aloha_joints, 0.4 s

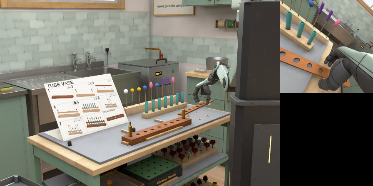R joints 2 43 58 25 -75 -45, 804 75 45, 0 -1 -100, 74 67 0, 61, tips 19 16 149, 31 96 150, 8 96 150, -13 49 79. Torso joints 652. Base. Camera -1382 484 592, 98 0 -22, 0 -100 -1
[0.032, 0.749, 1.019, 0.443, -1.302, -0.787, 0.53, 0.019, 0.016, 0.149, 0.031, 0.096, 0.150, 0.008, 0.096, 0.150, -0.013, 0.049, 0.079, 0.652, 0.000, 0.000, 0.000]

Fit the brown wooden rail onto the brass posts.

[0.055, 0.862, 0.797, 0.558, -1.311, -1.041, 0.53, 0.019, 0.016, 0.149, 0.031, 0.096, 0.150, 0.008, 0.097, 0.150, -0.013, 0.049, 0.079, 0.652, 0.000, 0.000, 0.000]
